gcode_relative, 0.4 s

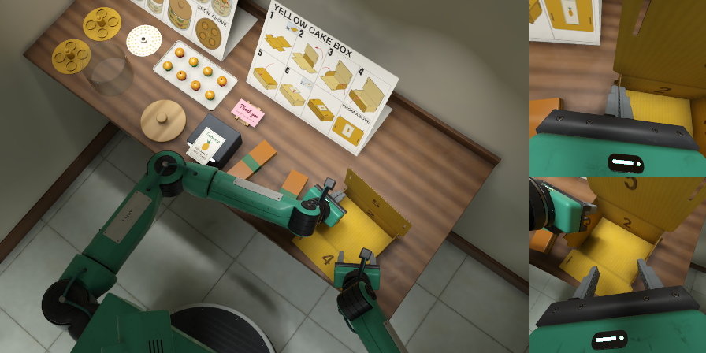R 532 -284 116, 60 22 -77, 41 -91 6, 68. L 676 -166 65, 68 -20 -71, -29 -96 -1, 1. Base. Camera 201 -279 1670, 25 19 -95, 49 -87 -5

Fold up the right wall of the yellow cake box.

T1 G91 G1 X-26.6 Y24.9 Z-8.7 A-1.5 B1.9 C15.6 S72.6
T2 G91 G1 X3.5 Y-0.9 Z-0.1 A0.0 B0.0 C0.0 S0.0
